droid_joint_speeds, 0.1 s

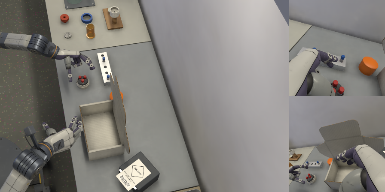R joints 16 54 11 129 87 -68 61, 460 -212 284, 3 85 -53, 100 -4 0, 96, tips 15 -10 124, 21 99 126, 4 104 126, -12 105 122, -28 103 103. L joints 19 32 -26 118 22 -60 83, 576 120 85, 32 -69 -65, -91 -42 0, 96, tips 15 12 123, 24 -105 125, 6 -99 126, -10 -40 66, -21 -39 60. Torso joints 626. Camera 488 -866 1503, 20 49 -85, 97 -25 8

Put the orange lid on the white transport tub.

[0.00, 0.00, 0.00, 0.00, 0.00, 0.00, 0.00, 0.00, 0.000, 0.000, 0.000, 0.000, 0.000, 0.000, 0.000, 0.000, 0.000, 0.000, 0.000, 0.000, 0.000, 0.000, 0.000, 0.00, 0.00, 0.00, 0.00, 0.00, 0.00, 0.00, 0.00, 0.000, 0.000, 0.000, 0.000, 0.000, 0.000, 0.000, 0.000, 0.000, 0.000, 0.000, 0.000, 0.000, 0.000, 0.000, 0.000]
